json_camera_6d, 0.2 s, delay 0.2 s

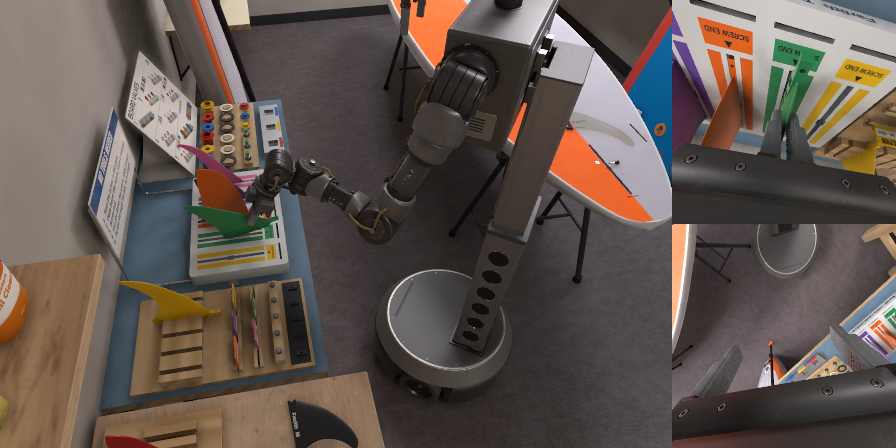R 209 -553 1335, 1 69 73, -46 65 -60, 110. L -244 -13 1406, -45 65 62, 17 74 -65, 8. Base. Camera 1105, -1 -68 -73
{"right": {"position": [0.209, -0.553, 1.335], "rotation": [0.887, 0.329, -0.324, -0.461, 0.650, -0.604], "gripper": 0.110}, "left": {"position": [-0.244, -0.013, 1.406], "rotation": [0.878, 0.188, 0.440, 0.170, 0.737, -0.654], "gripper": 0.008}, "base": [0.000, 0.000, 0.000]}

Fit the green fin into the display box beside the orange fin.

{"right": {"position": [0.208, -0.553, 1.335], "rotation": [0.887, 0.328, -0.324, -0.461, 0.650, -0.604], "gripper": 0.110}, "left": {"position": [-0.244, -0.013, 1.410], "rotation": [0.882, 0.199, 0.428, 0.169, 0.714, -0.679], "gripper": 0.000}, "base": [0.000, 0.000, 0.000]}
